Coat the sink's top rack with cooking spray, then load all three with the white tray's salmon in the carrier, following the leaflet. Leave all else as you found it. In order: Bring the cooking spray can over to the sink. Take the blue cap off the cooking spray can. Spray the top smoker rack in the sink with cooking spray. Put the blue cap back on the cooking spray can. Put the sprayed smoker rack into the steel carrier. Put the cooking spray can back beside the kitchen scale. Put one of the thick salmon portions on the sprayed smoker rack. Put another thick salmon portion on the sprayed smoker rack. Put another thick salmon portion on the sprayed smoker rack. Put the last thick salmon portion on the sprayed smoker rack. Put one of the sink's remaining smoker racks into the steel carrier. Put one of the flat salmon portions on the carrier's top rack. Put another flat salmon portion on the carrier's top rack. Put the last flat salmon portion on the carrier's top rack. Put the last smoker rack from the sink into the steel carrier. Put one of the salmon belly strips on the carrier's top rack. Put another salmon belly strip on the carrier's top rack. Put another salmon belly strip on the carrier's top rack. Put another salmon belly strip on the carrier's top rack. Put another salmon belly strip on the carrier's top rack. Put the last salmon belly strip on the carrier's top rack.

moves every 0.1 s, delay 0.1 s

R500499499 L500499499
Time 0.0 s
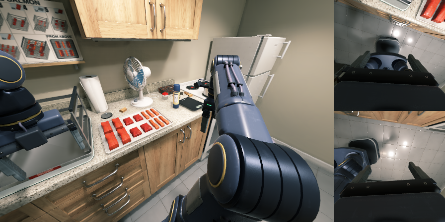C532 R546572345500600500567500574110e529535272 L426565297500600500567500574110e431538226 E452532

E510500
E535500
E569501
L500500498 E598501
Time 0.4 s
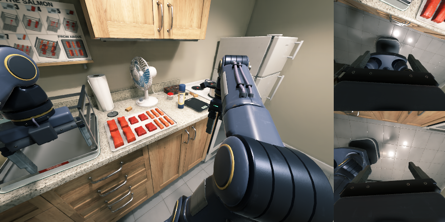C532 R556572341500600500573500568110e532535269 L432565303500600500573500568110e431538231 E457532

E613501
E610501
E590501
E557501
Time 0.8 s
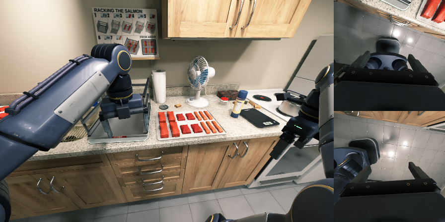C532 R601572304500600500596500528110e547535251 L473565326500600500596500528110e440538262 E484532

hold
hold
hold
hold
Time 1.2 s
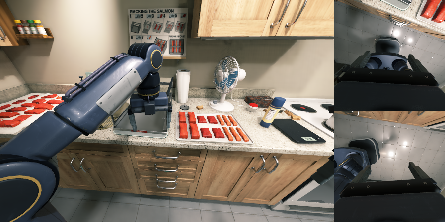C532 R610572289500600500599500514110e550534244 L487565329500600500599500514110e446538270 E492532

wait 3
R499496499e500496500 L500496499e500496500
R499490499e500490500 L500490499e500490500
R499483499e500483500 L499483499e500483500
R499477499e500480500 L499477499e500480500
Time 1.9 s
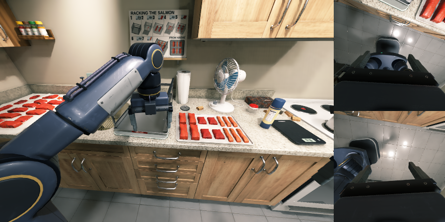C532 R610572289500600500599500514110e550535244 L487565329500600500599500514110e446539270 E492532

R500473499e501479501 L499473499e502480502
R500474499e501479501 L499474499e502480502
R499478499e500480500 L499478499e501480500
R499479499e500480499 L499479499e500480499
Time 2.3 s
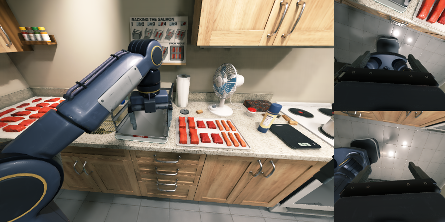C532 R610570289500600500599500514110e551536244 L487563329500600500599500514110e446539271 E492532

R499480498e500480499 L499480499e500480500
R500480498e500480500 L500480499e499480500
R499480499e500480500 L500481499e499479499
R499479499e500479500 L499480499e499479499
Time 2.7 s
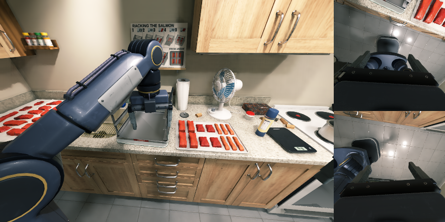C532 R610570289500600500599500514110e551536244 L487563329500600500599500514110e447539271 E492532

R499479499e500479500 L499478499e500479500
R499479499e500479500 L499478499e500479500
R499480499e499479500 L499480499e499478499
R499484499e498479499 L499485498e497478497
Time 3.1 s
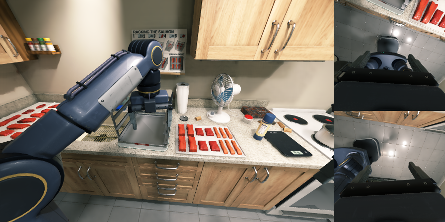C532 R610571289500600500599500514110e551536244 L487563329500600500599500514110e447539271 E492532

R500491499e499487499 L499492498e497486498
L499497499
R499499499
hold
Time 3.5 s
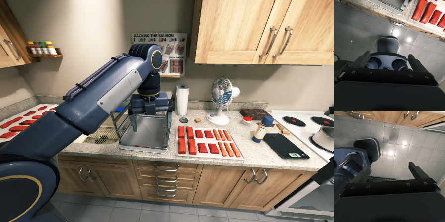C532 R611572289500600500599500514110e550534244 L487565329500600500599500514110e446538270 E492532

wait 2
L498500499
L496501500
L493502502499500499500
L490503504499500498500
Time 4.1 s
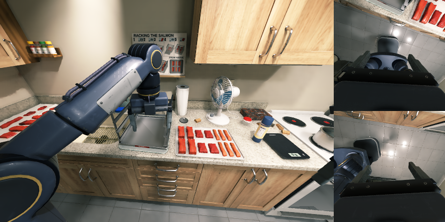C532 R610572289500600500599500514110e550535244 L486565329500600500599500514110e445538270 E492532

L486505506499500498500
L483506508498501498500
L480507508498501497500e487503506
L477509509498500497500e483503505
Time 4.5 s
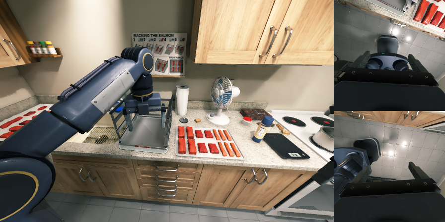C532 R610572289500600500599500514110e550535244 L481567332503600497599498513110e442538271 E492532

L473510509498500497500e483503504
L470512509497501496500e482503503
L468513508497501496500e481503501
L465514508498501495500e480504500
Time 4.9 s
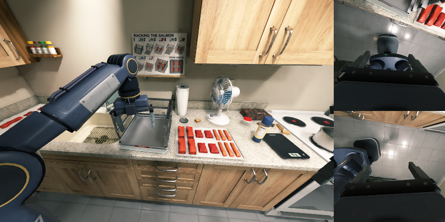C532 R610572289500600500599500514110e550535244 L470572336508599493599493513110e435540273 E492532

L463515507499500495500e478505498
L462515504499500495500e478504496
L459516502499500495500e478504494
L459517500499500495500e478504493
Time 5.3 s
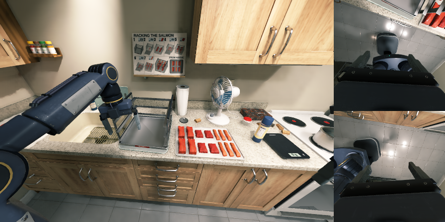C532 R610572289500600500599500514110e550535244 L454579340516598491598486512110e425542272 E492532

L457518498500500494500e478505491
L457517495501500495500e479504488
L458517492501500495500e481504487
L458517490501499495500e482503486
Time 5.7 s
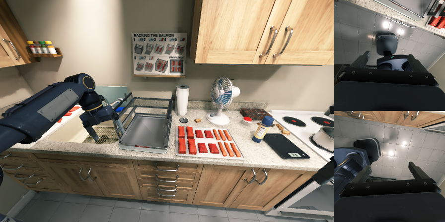C532 R610572289500600500599500514110e551534244 L436587339524597490597477512110e416544268 E492532

L459517488502499496500e484503484
L460517485502499497500e486502483
L462517482502499497500e489502482
L464516481502499497500e491501482
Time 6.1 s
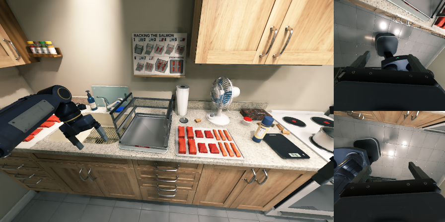C532 R610572289500600500599500514110e551535244 L418595335530595493595471513110e409545261 E492532

L466515480503499498500e493501482
L468515478503499498500e495500481
L470515477502499498500e497499482
L473514477502499499500e498499484
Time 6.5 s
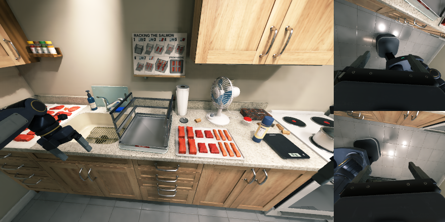C532 R610572289500600500599500514110e551535244 L402602326535594497593466513110e406545253 E492532

L475513476502499500500e500499484
L477512476502499500500e502498485
L480511477502500500500e503497487
L483511477502500501500e504497488
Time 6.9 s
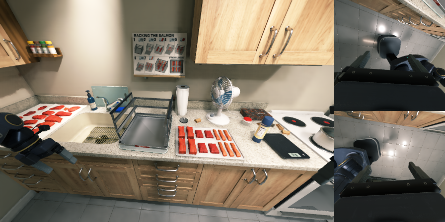C532 R610572289500600500599500514110e551535244 L391608316536593501592464513110e406545246 E492532

L485510478501499501500e505498489
L487509480e504498492
L488508481501499501500e504498493
L490507483
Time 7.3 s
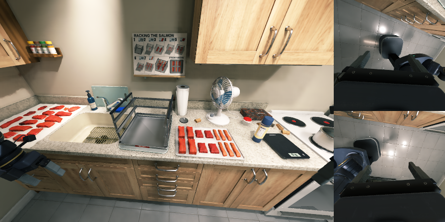C532 R610572289500600500599500514110e551535244 L384613307535594503593465513110e407544242 E492532

L492507484
L493505487
L495504488
L496504490
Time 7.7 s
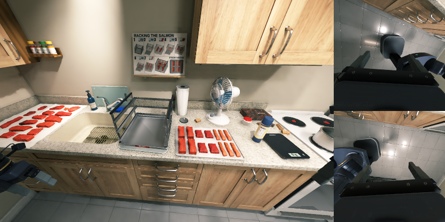C532 R610572289500600500599500514110e551535244 L380616300535594504593465513110e409543240 E492532

L497503493501500501500
L498501495
hold
hold
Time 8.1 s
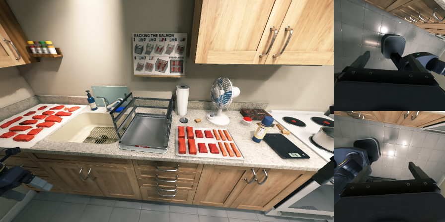C532 R610572289500600500599500514110e551535244 L379618297534594505593466513110e411542239 E492532

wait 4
L501499499
hold
hold
R510503511500507501480
